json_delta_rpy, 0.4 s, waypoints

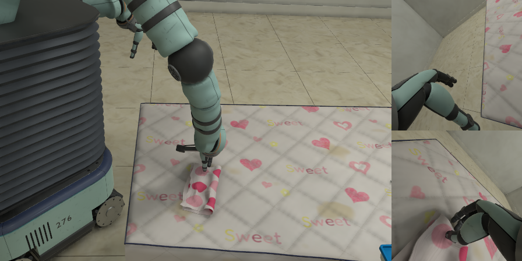R 401 -364 14, -3 -1 -100, 85 52 -3, 15, tips 13 27 105, 18 60 107, 3 49 106. L 466 -19 251, 0 0 -100, -100 0 0, 81, tips 13 10 103, 18 -89 104, 3 -89 105. Camera -312 -911 812, 62 51 -60, 67 -74 5

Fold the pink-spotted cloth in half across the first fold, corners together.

{"right": {"position": {"x": -8.4, "y": -4.4, "z": -5.8}, "rotation": {"roll": -0.7, "pitch": 0.8, "yaw": 0.1}, "grip": 0.00, "thumb": {"thumb_x": 0.0, "thumb_y": 8.1, "thumb_z": -0.4}, "index": {"index_x": -0.7, "index_y": -12.7, "index_z": -1.3}, "middle": {"middle_x": 0.0, "middle_y": -9.8, "middle_z": -0.3}}, "left": {"position": {"x": 0.3, "y": -0.1, "z": 0.3}}}
